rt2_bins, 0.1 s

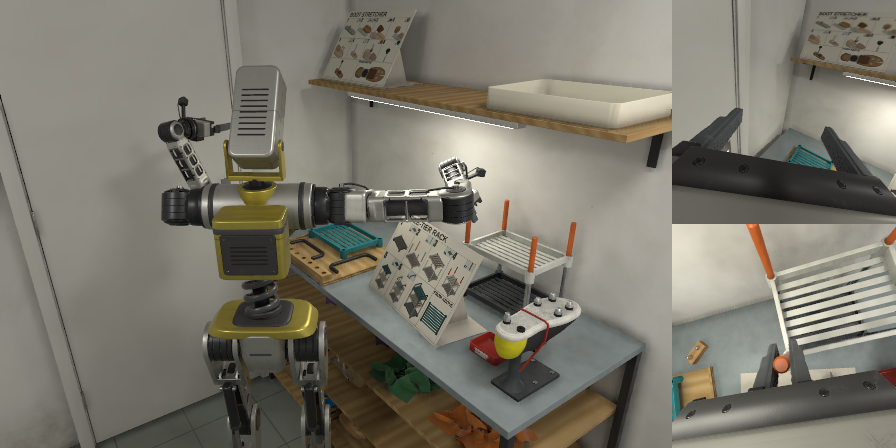R 324 -630 287, 28 -41 -87, -83 -56 0, 15. L 491 220 575, 90 -43 -7, -43 -90 -7, 110. Base. Camera -1224 -275 914, 92 5 -38, 4 -100 -3

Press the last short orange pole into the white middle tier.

0 128 128 126 128 128 128 254 128 128 128 128 128 128 0 128 128 128
